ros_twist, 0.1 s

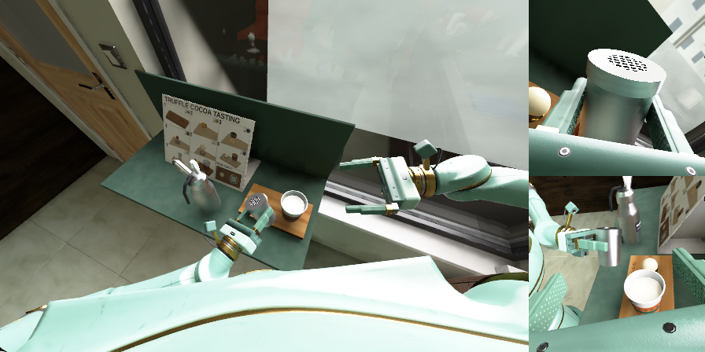R 296 -230 300, 22 91 -34, 97 -23 1, 110. L 316 -20 174, 75 -67 0, -57 -65 51, 59. Base. Head -6 55. Camera 97 -8 661, 57 -6 -82, -10 -99 0

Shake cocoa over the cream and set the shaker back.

right_twist: {linear: {x: 0.000, y: 0.000, z: 0.000}, angular: {x: 0.00, y: 0.00, z: 0.00}}
right_gripper: {position: 0.110}
left_twist: {linear: {x: -0.012, y: 0.053, z: -0.085}, angular: {x: 0.95, y: -0.76, z: 0.10}}
left_gripper: {position: 0.046}
cmd_vel: {linear: {x: 0.000, y: 0.000}, angular: {z: 0.00}}
head: {pan: 0.00, tilt: 0.00}
